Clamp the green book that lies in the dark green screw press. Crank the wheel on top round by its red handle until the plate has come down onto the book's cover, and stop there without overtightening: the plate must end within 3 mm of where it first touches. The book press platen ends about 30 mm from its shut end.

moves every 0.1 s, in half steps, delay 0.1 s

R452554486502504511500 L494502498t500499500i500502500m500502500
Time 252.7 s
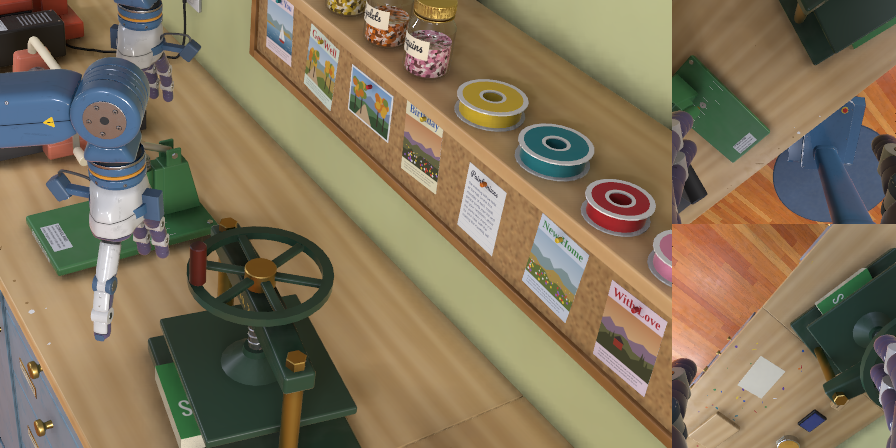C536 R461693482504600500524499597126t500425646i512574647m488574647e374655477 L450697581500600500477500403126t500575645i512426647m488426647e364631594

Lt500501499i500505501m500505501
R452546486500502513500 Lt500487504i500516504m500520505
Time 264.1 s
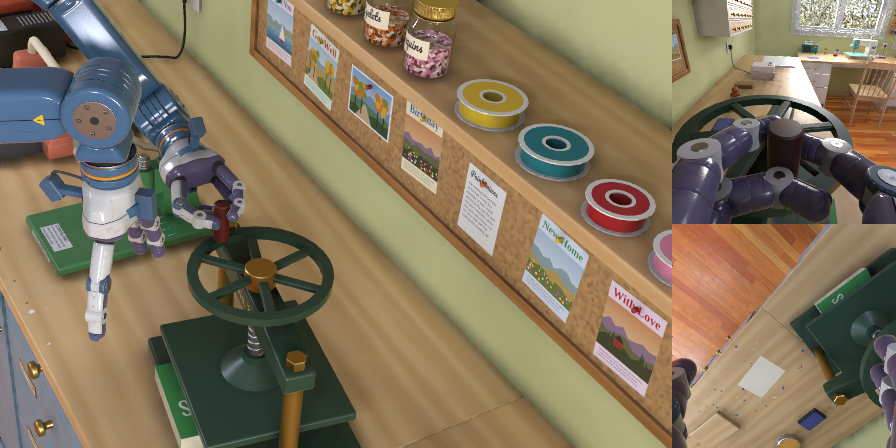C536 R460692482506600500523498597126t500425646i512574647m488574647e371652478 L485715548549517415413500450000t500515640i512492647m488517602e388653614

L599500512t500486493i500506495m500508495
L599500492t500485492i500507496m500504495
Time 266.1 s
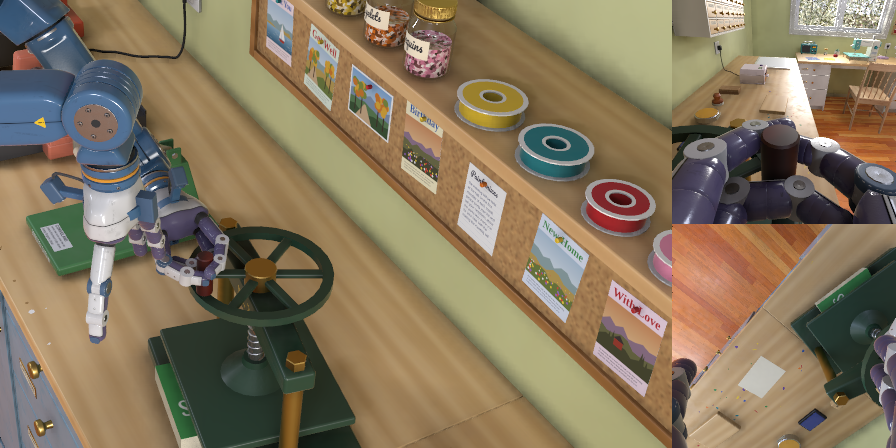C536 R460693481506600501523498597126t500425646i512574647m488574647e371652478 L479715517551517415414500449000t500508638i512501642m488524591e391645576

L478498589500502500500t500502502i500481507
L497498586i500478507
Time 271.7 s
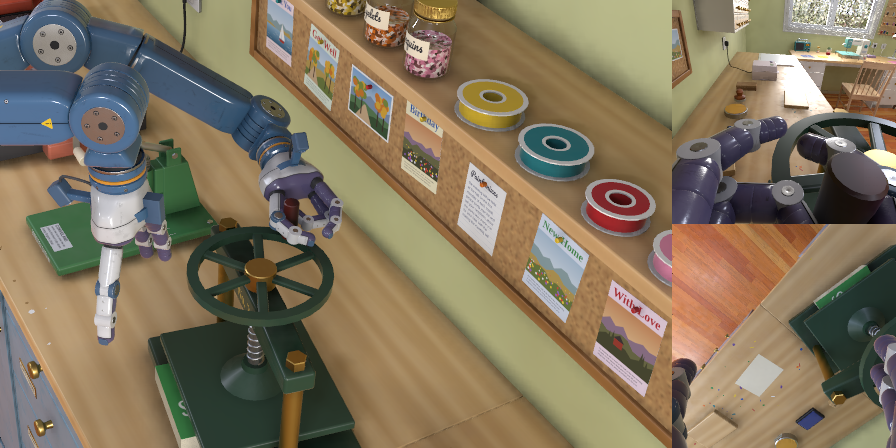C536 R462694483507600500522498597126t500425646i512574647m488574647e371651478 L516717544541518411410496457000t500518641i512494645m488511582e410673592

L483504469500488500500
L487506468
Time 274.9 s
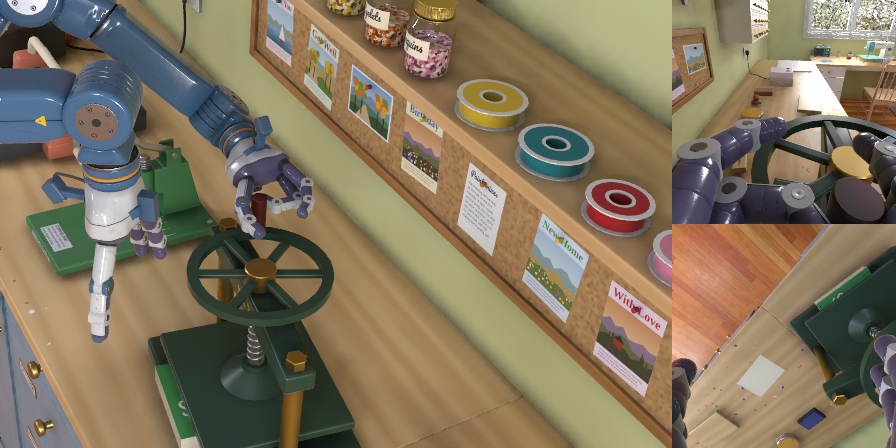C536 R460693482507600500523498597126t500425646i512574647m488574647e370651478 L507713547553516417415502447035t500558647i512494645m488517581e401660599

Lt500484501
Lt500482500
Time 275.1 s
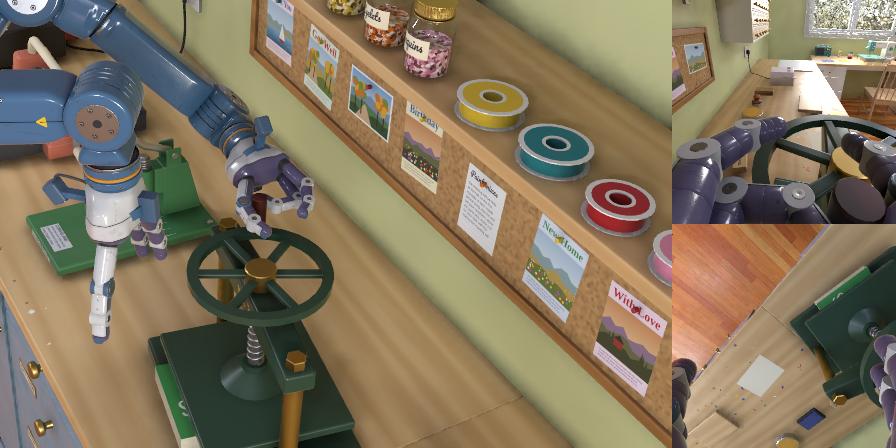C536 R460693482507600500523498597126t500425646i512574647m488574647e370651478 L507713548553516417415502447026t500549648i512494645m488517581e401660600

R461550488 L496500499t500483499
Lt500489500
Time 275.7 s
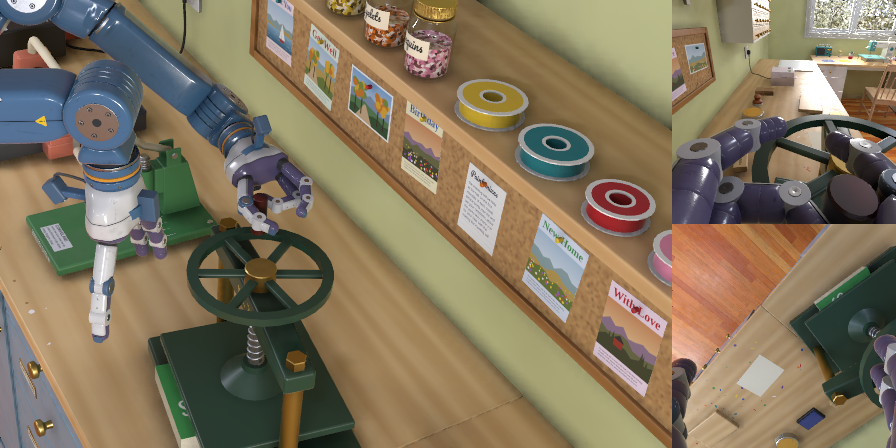C536 R461693482507600500523498597126t500425646i512574647m488574647e371651478 L506713548553516417416502446019t500542647i512494645m488517583e400659601

L444506505500502503500t500514501
L434508505500502503500t500506501
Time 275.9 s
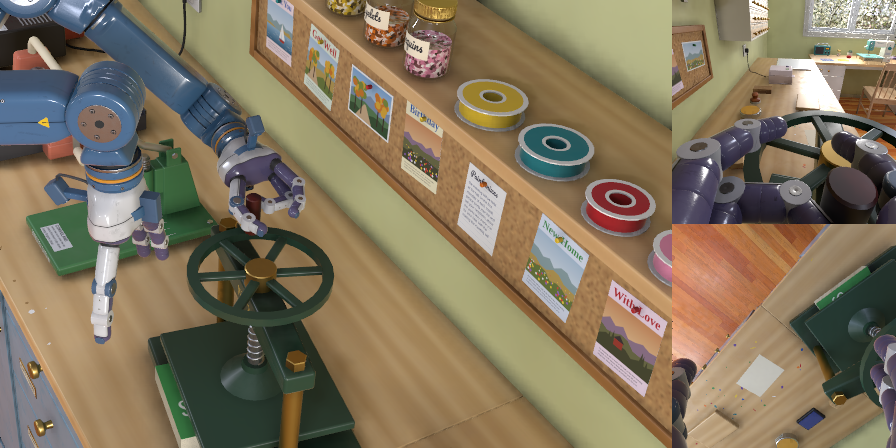C536 R461693482507600500523498597126t500425646i512574647m488574647e371651478 L501714548552517416415501447026t500550648i512494645m488517584e397657604

L430508500500502503500t500499500
L433506492500502503500t500495500
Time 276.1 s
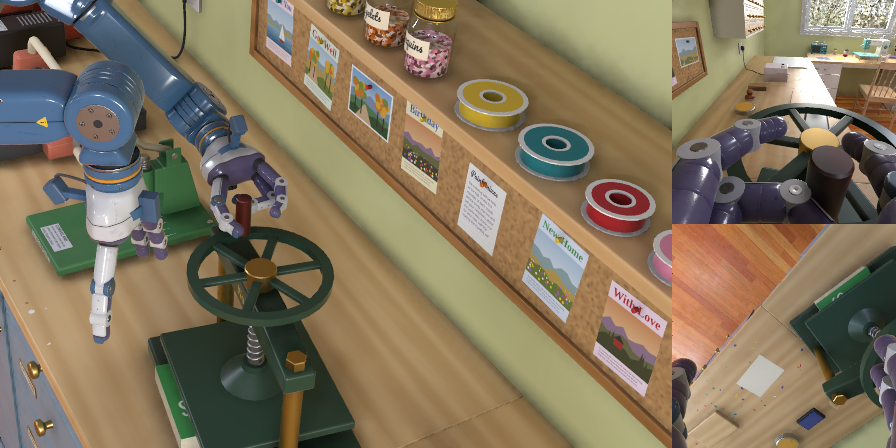C536 R460693482507600500523498597126t500425646i512574647m488574647e371651478 L494714549551517416415501448028t500551648i512494645m488518585e394655608

L442504486
L454500485t500499500
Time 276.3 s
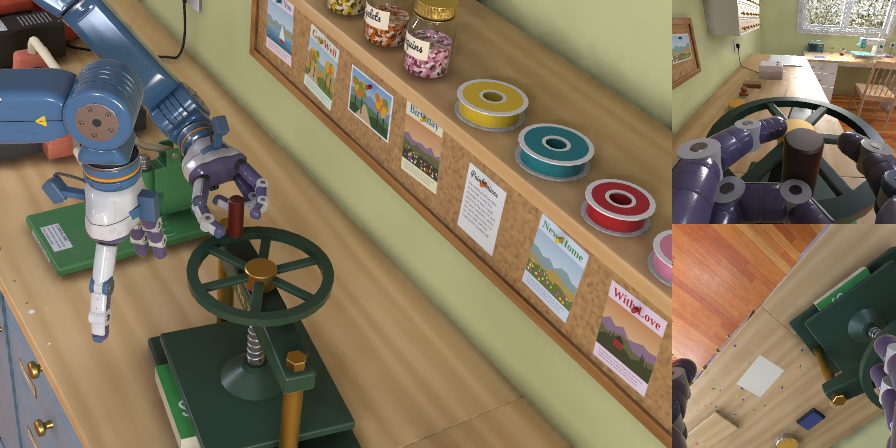C536 R460693482507600500523498597126t500425646i512574647m488574647e371651478 L488715547551518416414500448025t500549648i512494645m488518585e391654611

L473498489t500507499
Lt500508499
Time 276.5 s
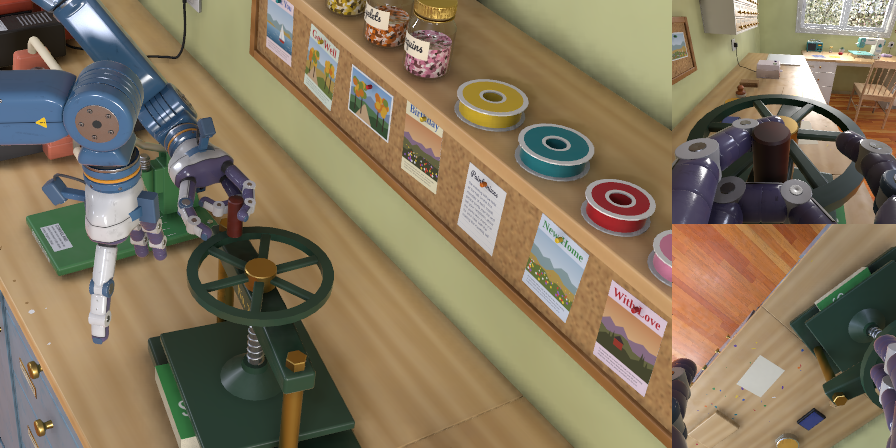C536 R460693482507600500523498597126t500425646i512574647m488574647e371652478 L486715546551518416414500448027t500550648i512492646m488518585e389653612

Lt500507499i500504499
Lt500504499i500505499
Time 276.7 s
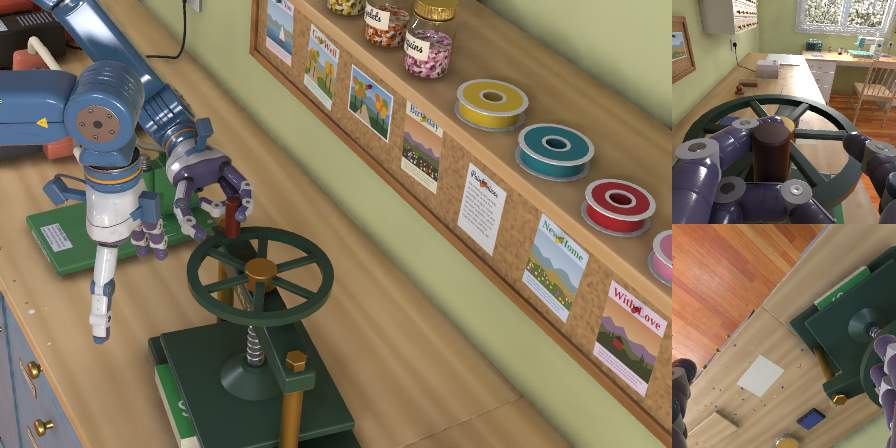C536 R461693482507600500523498597126t500425646i512574647m488574647e371652478 L486715546551518416414500449032t500555648i512492646m488518585e389653612

Li500507499
R458550489 Li500507498
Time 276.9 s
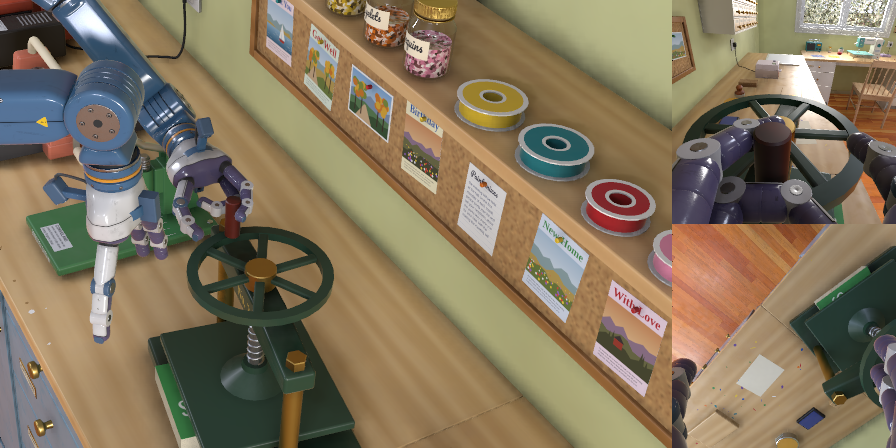C536 R461693482507600500523498597126t500425646i512574647m488574647e371651478 L486715546550518416414500449034t500557647i512493646m488518585e389653612

Li500507497
Li500504497
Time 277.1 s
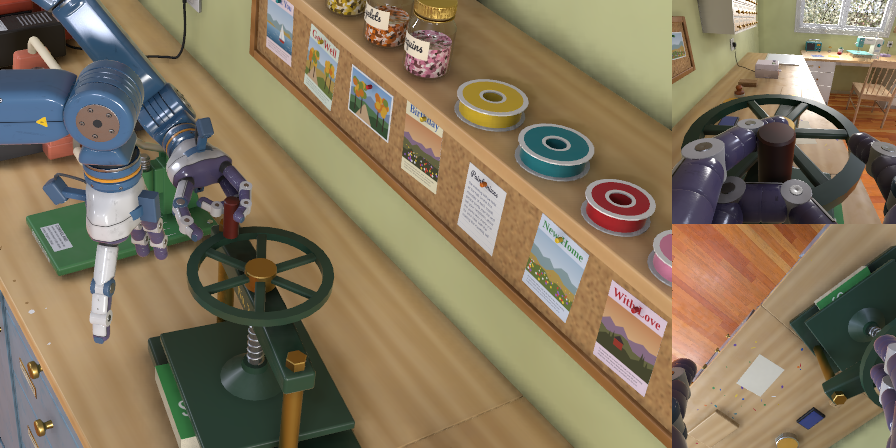C536 R461693482507600500523498597126t500425646i512574647m488574647e371651479 L486715546550518416414500449033t500558647i512496646m488518585e389653612

Li500502497
Lt500500499i500499498
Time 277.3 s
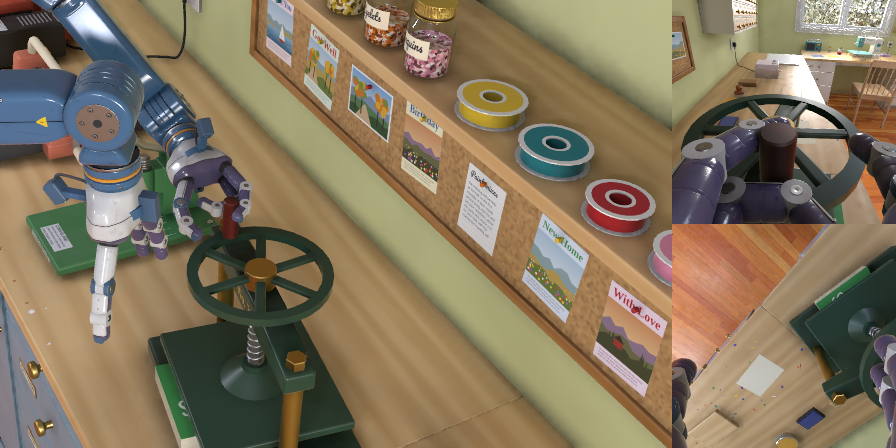C536 R461693482507600500523498597126t500425646i512574647m488574647e370651479 L486715546550518416414500449033t500558647i512497644m488518585e389653612

Lt500487501i500496499
Lt500470502i500495501
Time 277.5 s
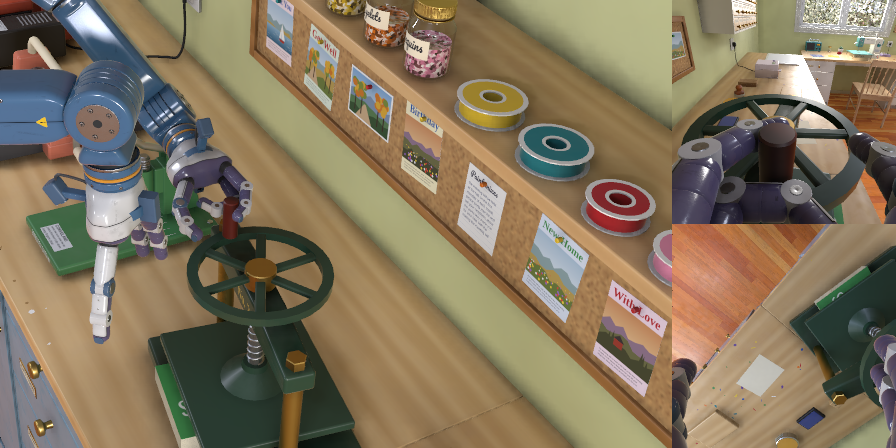C536 R460693482507600500523498597126t500425646i512574647m488574647e370651479 L486715546550518416414500449031t500555647i512495644m488518585e389653612

Lt500470501i500495502
Lt500475498i500497503
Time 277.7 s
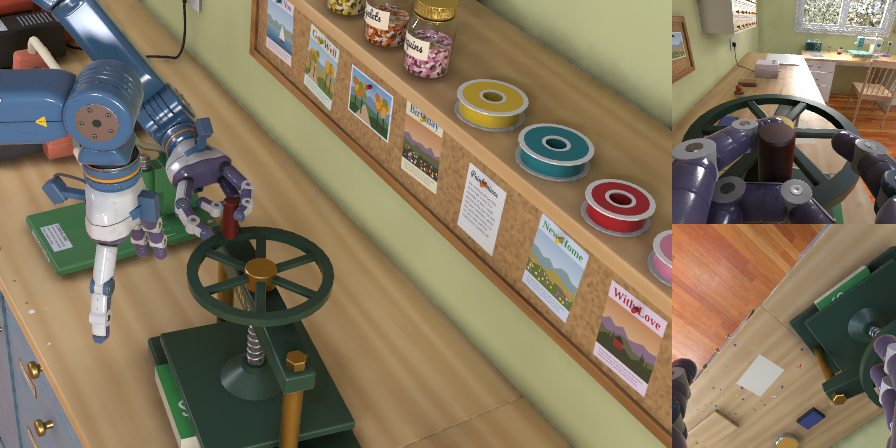C536 R460693482507600500523498597126t500425646i512574647m488574647e370651479 L486715546550518416414500449016t500539648i512492644m488518585e389653612

L496500499t500485497i500501502
Lt500490497i500503500
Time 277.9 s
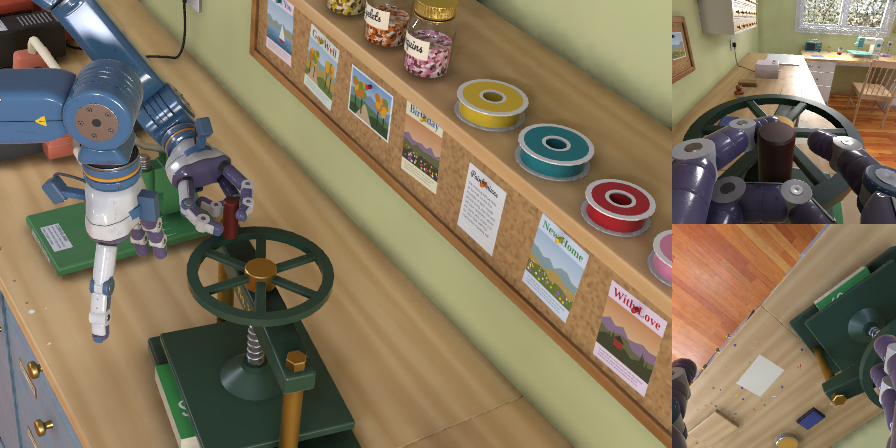C536 R460693482507600500523498597126t500425646i512574647m488574647e370651479 L486715546550518416414500449002t500524647i512490646m488518585e389653612

Lt500493497
Lt500496497i500502499
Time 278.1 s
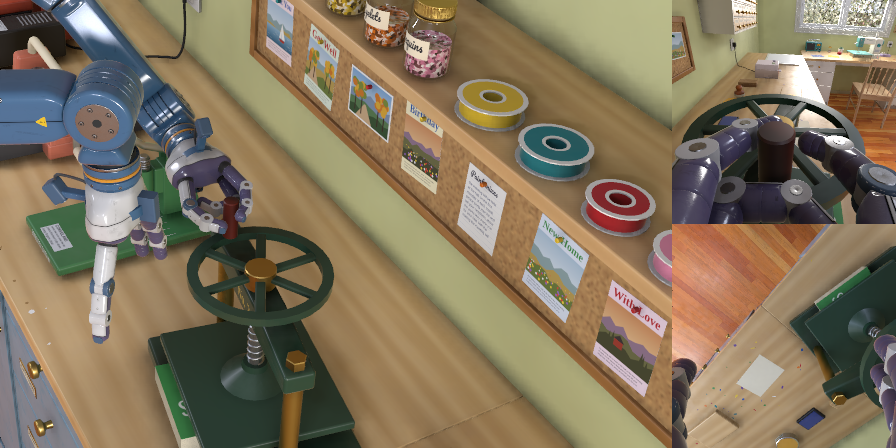C536 R460693482507600500523498597126t500425646i512574647m488574647e371651479 L486715546550518416414500449000t500518645i512492646m488518585e389653612

Lt500497497
Lt500497497
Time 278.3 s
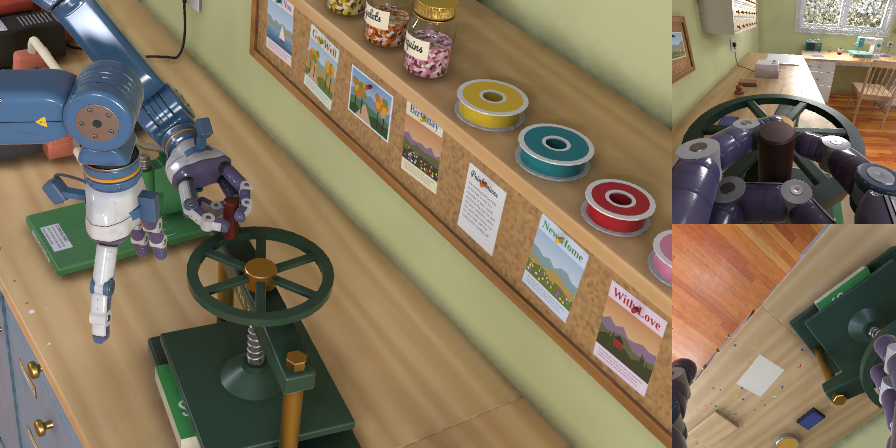C536 R460693482507600500523498597126t500425646i512574647m488574647e371651479 L486715546550518416414500449000t500515643i512493646m488518585e389653612

Lt500497497i500502499
Lt500496497i500503499
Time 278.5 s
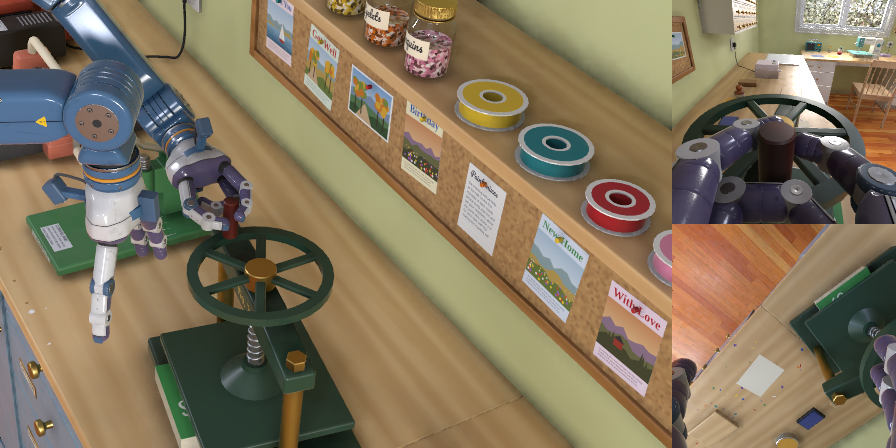C536 R460693482507600500523498597126t500425646i512574647m488574647e371651479 L486715546550518416414500449000t500513641i512493646m488518585e389653612

Lt500496497i500504499
Lt500497497i500504499
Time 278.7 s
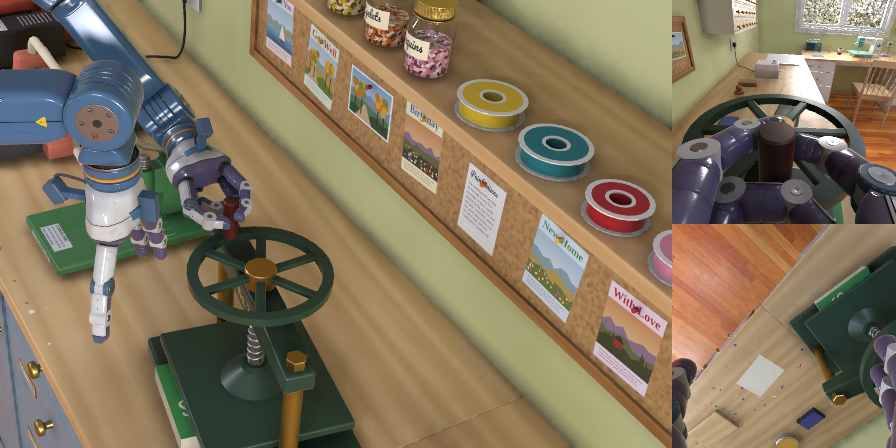C536 R460693482507600500523498597126t500425646i512574647m488574647e371651479 L486715546550518416414500449000t500511639i512494645m488518585e389653612

L497498500
Lt500499497
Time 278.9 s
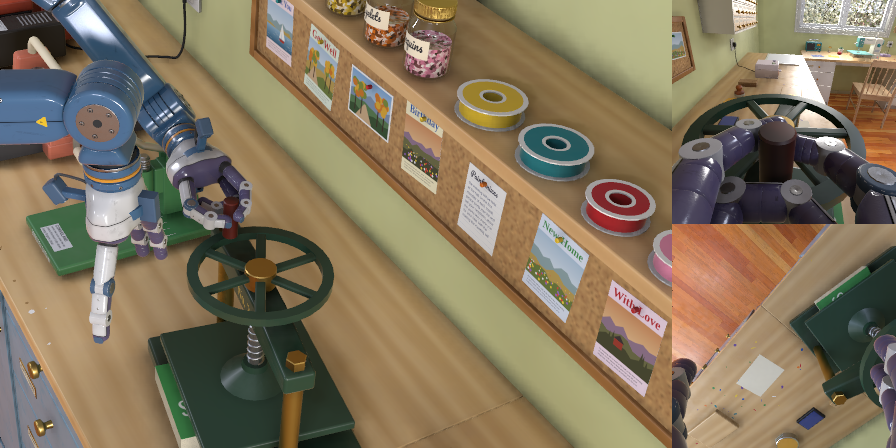C536 R460693482507600500523498597126t500425646i512574647m488574647e371651479 L486715546550518416414500449000t500510638i512495645m488518585e389653612

Lt500501497i500501499
Lt500502497i500499499
